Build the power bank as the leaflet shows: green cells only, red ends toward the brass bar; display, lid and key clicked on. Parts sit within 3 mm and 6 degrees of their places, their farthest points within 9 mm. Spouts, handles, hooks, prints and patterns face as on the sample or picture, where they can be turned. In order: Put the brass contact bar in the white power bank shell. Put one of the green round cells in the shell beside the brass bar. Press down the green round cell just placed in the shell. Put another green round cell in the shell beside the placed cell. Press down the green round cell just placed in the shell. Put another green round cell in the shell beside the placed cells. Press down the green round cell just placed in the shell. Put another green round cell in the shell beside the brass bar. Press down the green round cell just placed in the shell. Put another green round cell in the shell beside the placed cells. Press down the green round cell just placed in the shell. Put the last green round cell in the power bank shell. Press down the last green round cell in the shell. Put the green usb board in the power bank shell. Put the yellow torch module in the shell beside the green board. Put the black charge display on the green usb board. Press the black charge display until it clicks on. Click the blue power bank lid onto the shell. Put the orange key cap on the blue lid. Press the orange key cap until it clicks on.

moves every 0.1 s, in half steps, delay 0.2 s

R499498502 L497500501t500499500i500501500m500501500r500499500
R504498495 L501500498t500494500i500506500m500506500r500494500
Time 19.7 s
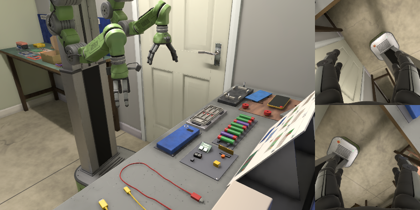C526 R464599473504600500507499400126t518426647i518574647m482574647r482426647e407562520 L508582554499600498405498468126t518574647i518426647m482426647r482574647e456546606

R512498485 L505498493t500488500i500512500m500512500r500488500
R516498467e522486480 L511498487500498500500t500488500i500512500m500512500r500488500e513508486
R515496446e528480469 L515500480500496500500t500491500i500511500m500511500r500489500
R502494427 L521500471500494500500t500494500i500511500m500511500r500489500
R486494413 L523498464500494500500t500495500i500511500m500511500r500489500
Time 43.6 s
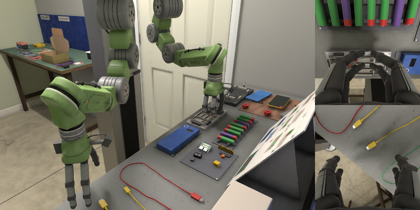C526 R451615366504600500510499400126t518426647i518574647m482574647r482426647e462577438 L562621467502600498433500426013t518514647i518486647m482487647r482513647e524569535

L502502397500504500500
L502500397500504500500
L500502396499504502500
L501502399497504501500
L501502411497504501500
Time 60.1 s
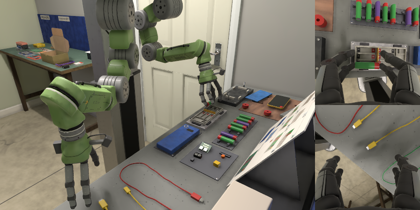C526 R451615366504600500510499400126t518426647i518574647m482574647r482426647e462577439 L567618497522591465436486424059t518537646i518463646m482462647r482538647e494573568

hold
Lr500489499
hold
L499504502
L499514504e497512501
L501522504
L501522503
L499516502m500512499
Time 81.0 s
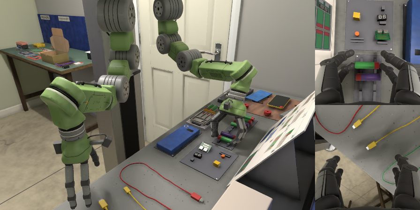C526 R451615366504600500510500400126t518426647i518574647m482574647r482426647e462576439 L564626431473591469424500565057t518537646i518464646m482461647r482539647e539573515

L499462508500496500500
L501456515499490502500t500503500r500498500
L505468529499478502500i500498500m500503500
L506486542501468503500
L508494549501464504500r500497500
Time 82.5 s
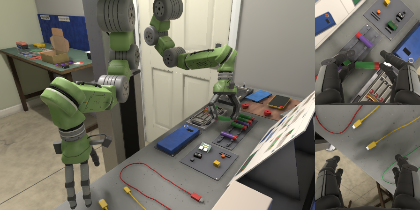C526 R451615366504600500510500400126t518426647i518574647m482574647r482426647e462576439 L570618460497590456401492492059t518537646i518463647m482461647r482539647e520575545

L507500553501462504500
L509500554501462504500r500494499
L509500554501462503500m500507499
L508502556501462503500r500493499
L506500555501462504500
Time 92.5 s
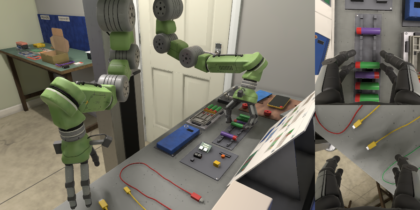C526 R451615366504600500510500400126t518426647i518574647m482574647r482426647e462576439 L585624456475592470424500565058t518537647i518463647m482461647r482540647e543570526

L485468512501484498500m500503500r500496499
L479484518501474498500m500504500
L474494521501466498500r500496499
L473498522499464497500m500505499r500496499
L473500522499464496500
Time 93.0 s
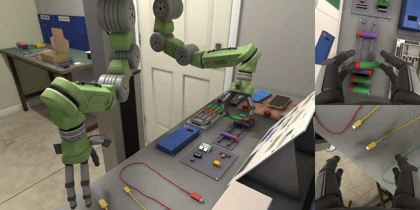C526 R451615366504600500510500400126t518426647i518574647m482574647r482426647e462576439 L581618459483593467413501549059t518537647i518463647m482461647r482539647e536570532

L473500522501464496500r500495500
L473500522501464498500m500505499
L473500522499464497500r500494500
L473500522499464496500
L473500522499464496500m500505499r500494499
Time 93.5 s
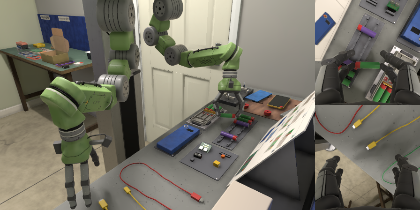C526 R451615366504600500510500400126t518426647i518574647m482574647r482426647e462576439 L574618464498593463402505517059t518537647i518463647m482461647r482539647e523572543

L473500524501466498500m500506499
Re500498500 L474500525501466498500r500493499e471512534
Re500496500 L475500523501464496500e476518534
L473502522501464496500e477510535
L473500524499464496500m500507500
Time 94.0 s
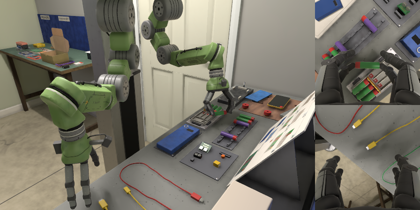C526 R451615366504600500510500400126t518426647i518574647m482574647r482426647e462575439 L567618470514593466402508483059t518537647i518463647m482461646r482539647e514575553

L474500525499464496500r500493499
L474500525501464498500
L474500525501464498500r500492499
L474500525499464496500
L475500523499464496500m500508499
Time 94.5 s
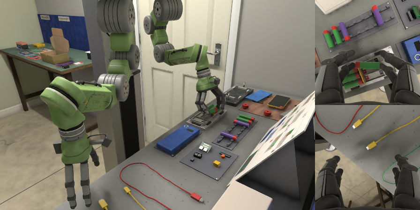C526 R451615366504600500510499400126t518426647i518574647m482574647r482426647e462575439 L560618476528592473414511451059t518537647i518463647m482461647r482538646e510573562

L475500523501464498500
L475500523501466498500
L481502519501474498500m500509499r500492499
L487500513501482498500
L493500508r500491499
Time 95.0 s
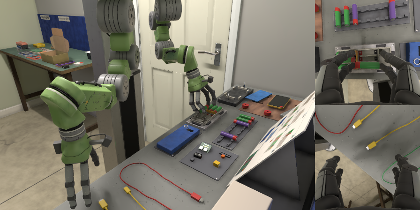C526 R451615366504600500510499400126t518426647i518574647m482574647r482426647e462575439 L554618482538591483433514427059t518537647i518463647m482461647r482538646e511571567

L497500503500498500500
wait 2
Lm500510499
hold
L499500502
L499510502r500490500
L499520502
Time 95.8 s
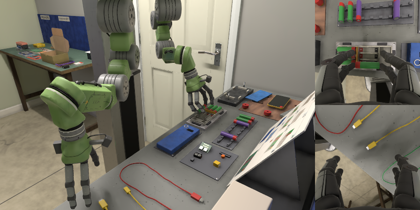C526 R451615366504600500510499400126t518426647i518574647m482574647r482426647e462575439 L553618483539591485436514425059t518537647i518463647m482462647r482538646e512570567

L501522503r500490499
L502518501
L501512503m500511498r500489498
L499504502499500502500
hold
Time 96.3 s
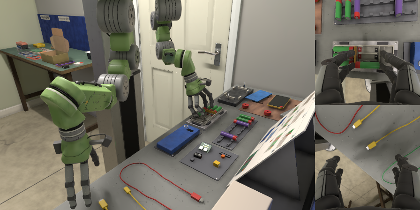C526 R451615366504600500510499400126t518426647i518574647m482574647r482426647e462575439 L554623483539591485436515425059t518537647i518463647m482462647r482538647e512572567

hold
Lt500503500i500497500m500508499r500492499
Lt500508500i500492500m500503499r500498499
Lm500502500r500499500
Lm500501500r500500499
Lm500499500r500501500
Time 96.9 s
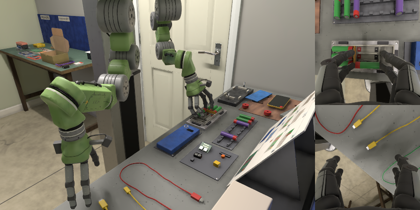C526 R451615366504600500510499400126t518426647i518574647m482574647r482426647e462575439 L554623482538591484436514425067t518542647i518459647m482461646r482539647e512572567

Lr500502500
L499498502m500498500r500503500
L499490502m500497500r500504500
L498482499m500496500r500504500e501502498
Re500500500 L493484491494500504500m500496500e502514494
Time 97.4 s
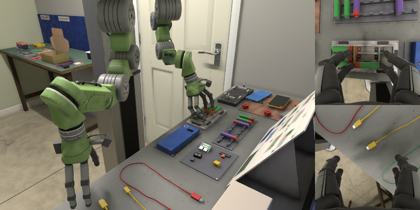C526 R451615366504600500510499400126t518426647i518574647m482574647r482426647e462575439 L553623483538591484436514425074t518545647i518455647m482460646r482541646e512572567

L483490481491500507500r500502500
L479494474488500511500
L476498473487500513500
L483508481491500507500
L492516493494500504500
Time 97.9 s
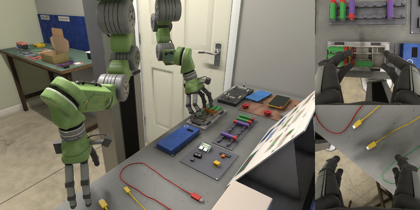C526 R451615367504600500510500400126t518426647i518574647m482574647r482426647e462575439 L550620477532592478435504424074t518545647i518455647m482456646r482545646e512573566

L497516501
L498516506
L498516506
Lm500501502
Lm500502502
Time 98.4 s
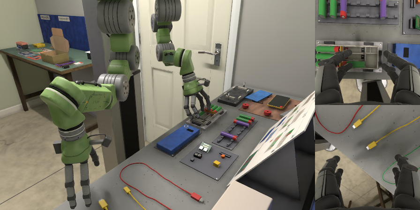C526 R451615367504600500510499400126t518426647i518574647m482574647r482426647e462575439 L548622475530592475435501424074t518545647i518455647m482454645r482545646e512574566

hold
L501512504m500502502
L501502504
L501492503m500502502e497504501
L508484501497504501500m500502502e496508499
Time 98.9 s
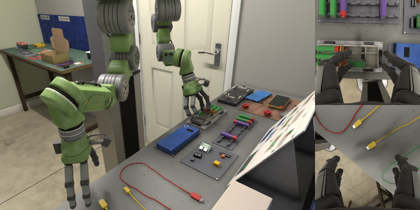C526 R451615366504600500510499400126t518426647i518574647m482574647r482426647e462575439 L548622476530592476435501424074t518545647i518455647m482454646r482545646e512574565

Re500498500 L517478500497512501500m500501500e495512496
L528486499497522501500m500500499
L539496499500532500500m500499499
L543500498500538500500
L545500499500538500500
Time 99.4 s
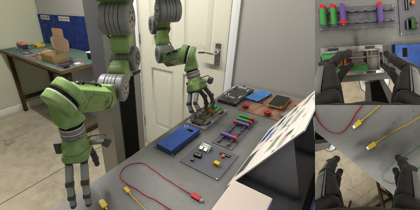C526 R451615367504600500510499400126t518426647i518574647m482574647r482426647e462575439 L553618475525592471424500435074t518545647i518455647m482456647r482545646e511577564

L547498499498538499500
L547500499498540499500
L546502501501540498500
L546502501501538498500
L544500500500538500500
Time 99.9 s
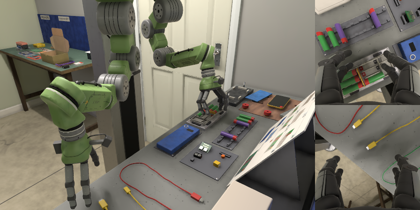C526 R451615366504600500510499400126t518426647i518574647m482574647r482426647e462575439 L565619474513592463406500467074t518545647i518455647m482455647r482545646e511578556

L544500500500540500500
L547500499500538500500
L546500501500538500500
L546498501501538498500
L544500500501538498500
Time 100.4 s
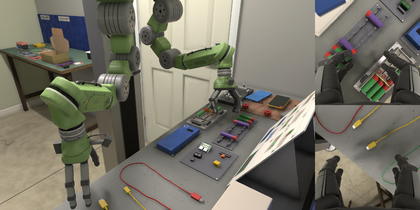C526 R451615366504600500510499400126t518426647i518574647m482574647r482426647e462575439 L578619473498592461400499503074t518545647i518455647m482455647r482545646e521578546

L544500502500538500500
L546500503500538500500
L546498503500538500500
L544500502500538500500
L544498502498538499500
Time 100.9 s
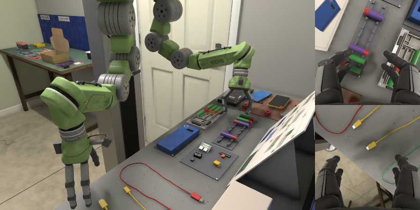C526 R451615366504600500510499400126t518426647i518574647m482574647r482426647e462575439 L590619473484592465408499539074t518545647i518455647m482455647r482545646e536575537

L541498504498536499500
L533498503501528498500
L522500503501518498500
L509500503500510500500
hold
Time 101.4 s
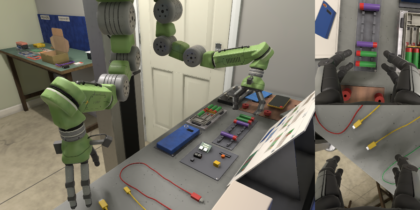C526 R451615366504600500510499400126t518426647i518574647m482574647r482426647e462575439 L599619474475592470423499564074t518545647i518455647m482455647r482545646e549571531

L499500502
hold
hold
hold
L499512502e497500501
L499524502
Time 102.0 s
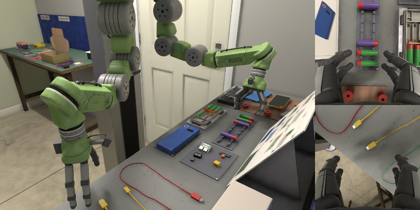C526 R451615366504600500510499400126t518426647i518574647m482574647r482426647e462575439 L600620474474592471424499565074t518545647i518455647m482455647r482545646e550571531

L497530501499498497500
L499528502
L499518504
L499504502500500500500
hold
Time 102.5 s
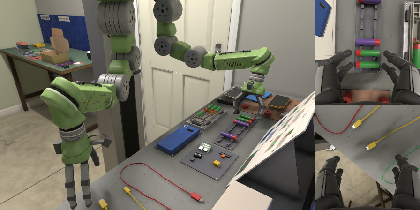C526 R451615366504600500510499400126t518426647i518574647m482574647r482426647e462575439 L600626473475592470424500564074t518545647i518455647m482455647r482545646e549573531

hold
Lt500497500i500503500m500502500r500497500
Lt500495500i500505500m500505500r500495500
Lr500495500
Lt500495500i500505500m500505500r500495500
Lt500499500i500502500m500502500r500498500
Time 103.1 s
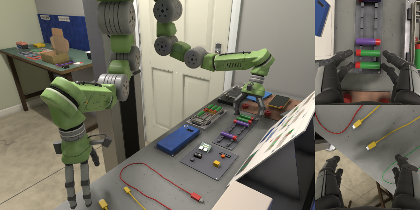C526 R451615366504600500510500400126t518426647i518574647m482574647r482426647e462575439 L600626473475592471424500565067t518541647i518459647m482459647r482541646e549573531

Lt500495499i500508499m500507499r500492499
Lm500507499
Lt500495499i500507499m500508499r500492499
Lt500501500i500498500m500502500r500499500
L499488502t500502501i500496501
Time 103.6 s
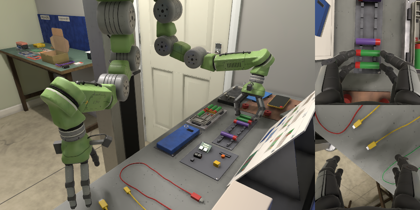C526 R451615366504600500510500400126t518426647i518574647m482574647r482426647e462575439 L600626473475592471424500564053t518536646i518467646m482461647r482538646e549573531

L499474504
L494460504500496500500m500503500r500498501
L489456502501490498500r500497501
L478470503501480498500
L467486503499470497500m500503500r500496500
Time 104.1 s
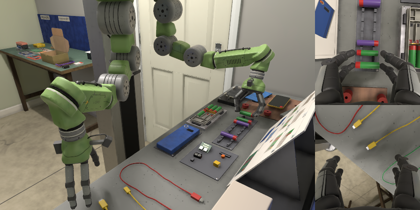C526 R451615366504600500510500400126t518426647i518574647m482574647r482426647e462575439 L599619474477593470421501562059t518538647i518463647m482461647r482540647e547571532

L463494504499464497500m500504500r500496499
L462498506499462496500r500495499
L462500506501460496500
L462500506501460498500m500505499
L462500506499462497500r500495499
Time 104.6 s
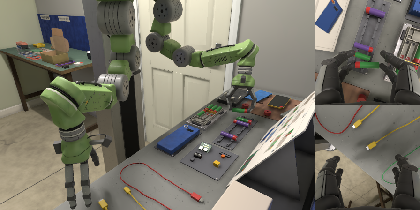C526 R451615366504600500510500400126t518426647i518574647m482574647r482426647e462575439 L589618474491593465405504532059t518538647i518463647m482461647r482539647e532574539

L462502506499462496500m500506499
L462502506499462496500
L461500508499462497500
L461498508499462497500e462506531
L462500506501462496500m500506500r500494500e465506533
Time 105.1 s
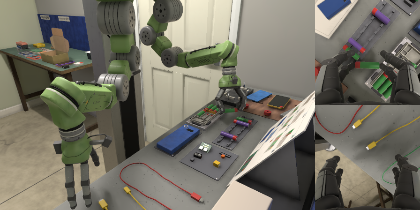C526 R451615366504600500510500400126t518426647i518574647m482574647r482426647e462575439 L580618475508593464400507496059t518538647i518463647m482461647r482539647e519576548

L462502506501462496500e470502532
L462500506499462496500m500507500
L461500508499462497500m500507499r500493499
L461500508501460498500
L463500508501460496500m500507499
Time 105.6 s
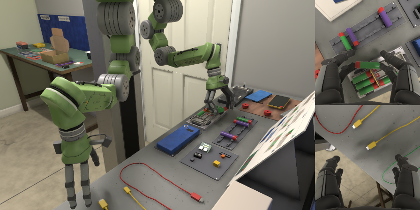C526 R451615366504600500510500400126t518426647i518574647m482574647r482426647e462575439 L570618476524592470409511461059t518538647i518463647m482462647r482539647e511576557

L463500508499462496500r500492499
L461500508499462497500
L463500508499462497500m500508499
L472500507501470498500
L482500504501480498500
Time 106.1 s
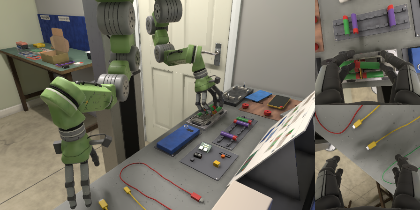C526 R451615366504600500510499400126t518426647i518574647m482574647r482426647e462575439 L560618478536591481429514431059t518538647i518463647m482462647r482539647e511574562

L490500503r500491499
hold
hold
Le503550486
Lm500509499e503550486
Le503550486
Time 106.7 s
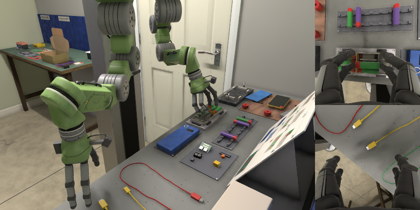C526 R451615366504600500510499400126t518426647i518574647m482574647r482426647e462575439 L558618479538591485436514425059t518538647i518463647m482462647r482539647e512573562

Lr500490499
hold
L499502502r500490499e500490500
L501510503499498502500r500490498
L501520503m500510498
L501522503
L501518503
L499510502500500500500r500489499
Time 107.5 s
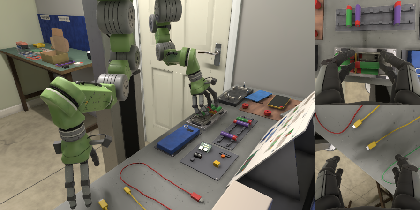C526 R451615366504600500510500400126t518426647i518574647m482574647r482426647e462575439 L558621479538591485436514424059t518538647i518463647m482462647r482538646e512573562

Lm500510499
hold
Lm500511499
Lt500503500i500497500m500508499r500492499
Lt500507500i500492500m500503500r500498500
Lt500507500m500501500r500499500
Lm500501500r500500499
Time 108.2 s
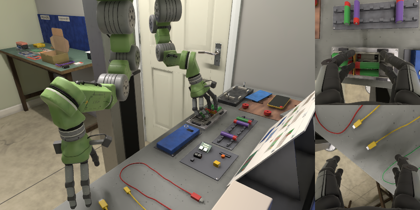C526 R451615366504600500510499400126t518426647i518574647m482574647r482426647e462575439 L558623479538591485436514424061t518539647i518462647m482461646r482538646e512573562

Lm500499500r500501500
Lm500499500r500502500
Lm500498500r500502500
Lm500497500r500504500
L501498503m500496500r500504500
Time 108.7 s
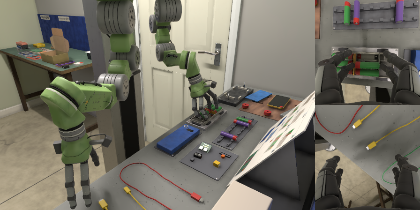C526 R451615366504600500510499400126t518426647i518574647m482574647r482426647e462575439 L558623479538591485436514424073t518545647i518455647m482460647r482540646e512573562

L499490502m500496500
L497482501m500496500r500502500e501502496
Re500500500 L493484491494500504500e502512494
L484490480490500509500
L478494473488500511500
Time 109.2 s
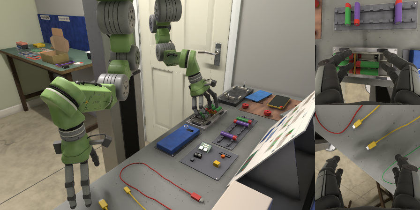C526 R451615366504600500510499400126t518426647i518574647m482574647r482426647e462575439 L557621478537591484436513424073t518545647i518455647m482456647r482544646e512574562

L476500473488500511500
L482510483491500507500
L492516493494500504500
L497516501
L499516504
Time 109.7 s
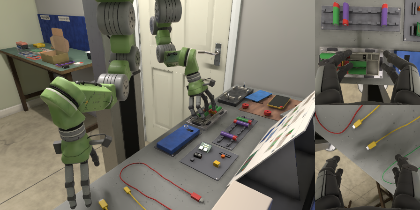C526 R451615366504600500510500400126t518426647i518574647m482574647r482426647e462575439 L552621472530592476436501423073t518545647i518455647m482455646r482545646e513575561

L499516504m500502501
hold
Lm500503502
Lm500504502
L501512504
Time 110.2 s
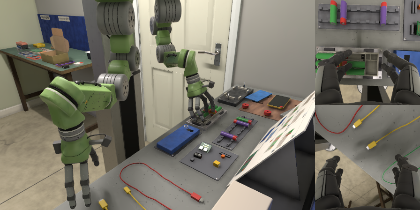C526 R451615366504600500510499400126t518426647i518574647m482574647r482426647e462575439 L552622472531592476436502424073t518545647i518455647m482453645r482545646e513575560

L501502504m500505502
L501492503m500505502
L506484500497504503500
L513478498497512501500m500502501
L524486498497524501500m500499500
